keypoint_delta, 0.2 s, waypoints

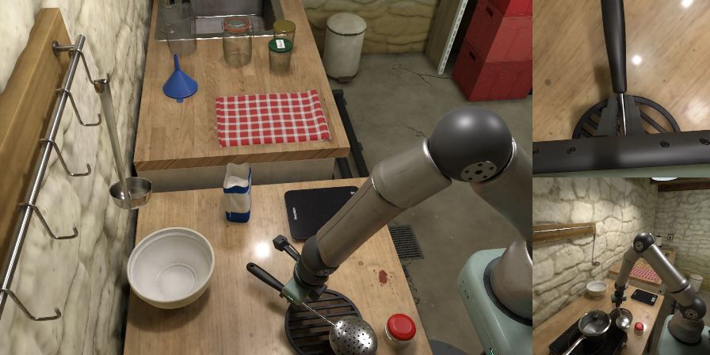R 75 953 508, -17 98 13, 62 0 79, 8. Base. Camera 1002, 1 74 68, 100 -1 0

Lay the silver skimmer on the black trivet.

R500512500506500506495500494 B500500500
